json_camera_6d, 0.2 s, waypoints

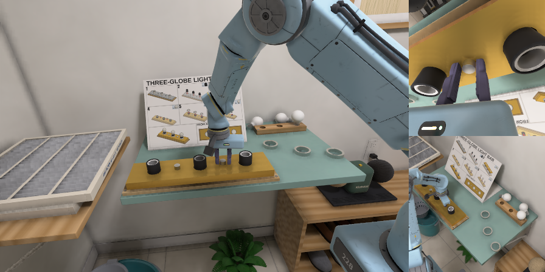R 48 79 699, 5 90 43, -99 -1 14, 26. Camera 432, -6 -90 -43
{"arm": {"position": [0.048, 0.079, 0.699], "rotation": [-0.126, 0.436, -0.891, -0.991, -0.007, 0.137], "gripper": 0.026}}

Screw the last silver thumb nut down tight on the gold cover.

{"arm": {"position": [0.050, 0.082, 0.694], "rotation": [0.370, 0.382, -0.847, -0.927, 0.206, -0.312], "gripper": 0.026}}
